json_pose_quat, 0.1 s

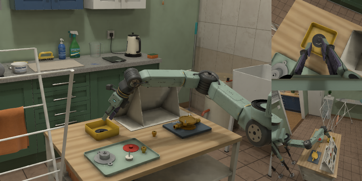R 909 107 107, 53 4 -85, 4 -100 -3, 30. Base. Camera 95 1178 681, 50 -81 -31, -85 -53 3
{"arm": {"position": [0.909, 0.107, 0.107], "rotation": [0.018, -0.961, -0.014, -0.277], "gripper": 0.030}, "base": [0.000, 0.000, 0.000]}

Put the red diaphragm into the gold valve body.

{"arm": {"position": [0.856, 0.120, 0.102], "rotation": [0.033, -0.965, -0.055, -0.255]}}
